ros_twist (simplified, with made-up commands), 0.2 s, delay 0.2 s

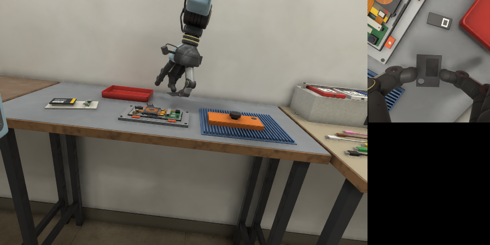R 652 -430 50, -4 18 -98, 95 32 2, 35, tips 0 -31 158, 30 116 164, 0 28 161, -30 116 164. Camera -128 -285 254, 90 -21 -37, -19 -98 10

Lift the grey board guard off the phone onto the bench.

twist: {linear: {x: -0.008, y: -0.004, z: -0.063}, angular: {x: 0.00, y: 0.00, z: -0.21}}
gripper: {position: 0.032}
thumb: {thumb_x: 0.000, thumb_y: 0.000, thumb_z: 0.000}
index: {index_x: 0.000, index_y: 0.000, index_z: 0.000}
middle: {middle_x: 0.000, middle_y: 0.000, middle_z: 0.000}
ring: {ring_x: 0.000, ring_y: 0.006, ring_z: -0.004}
